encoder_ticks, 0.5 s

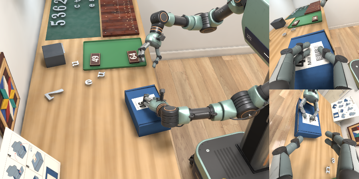R joints 9 37 108 79 -72 -1, 542 -228 997, 45 70 -56, 80 -3 60, 60, tips 0 -39 146, 12 38 147, -12 38 147. L joints 30 -11 64 55 -86 -12, 575 -65 910, 3 -90 -43, -95 11 -28, 20, tips 0 18 145, 12 -18 146, -12 -18 146. Torso joints 728. Base. Camera 924 905 1957, -19 -69 -69, -96 27 0
2148,2469,3273,2946,1234,2040,60,0,-39,146,12,38,147,-12,38,147,2389,1927,2772,2671,1070,1915,20,0,18,145,12,-18,146,-12,-18,146,728,0,0,2048

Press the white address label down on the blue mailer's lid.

2148,2470,3273,2947,1235,2040,61,0,-39,146,12,38,147,-12,38,147,2381,1948,2807,2661,1045,1929,20,0,19,146,12,-18,147,-12,-18,146,728,0,0,2048
